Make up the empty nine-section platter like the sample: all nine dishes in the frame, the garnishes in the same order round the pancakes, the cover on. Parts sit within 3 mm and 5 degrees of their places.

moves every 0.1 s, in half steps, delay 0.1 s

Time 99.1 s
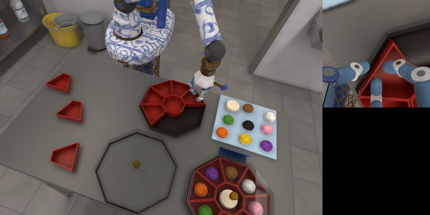C556 R554679387498600500409498458024t500480646i517510646m483510646e522576450

R484464501500502500500
R460474501m499500500
R432482503500502500500e473468512
R409490505
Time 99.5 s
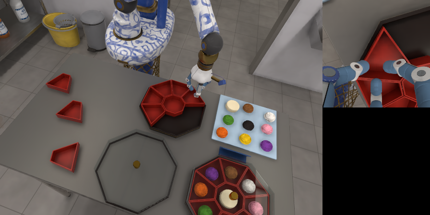C556 R545673388499600500409499460025t500479646i518510646m482510647e517570453

R399496504500504500500
R395500504
R393500504502504502500
R393498504502504502500
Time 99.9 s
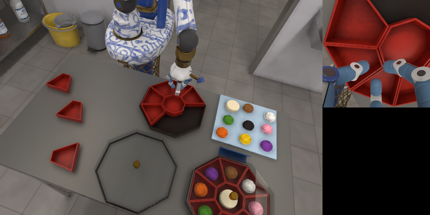C556 R526673389499600500408499461025t500479646i518510646m482510647e509564453

R393498504500504502500
R393500504500504500500
R395500504500504500500
R393500506500504502500
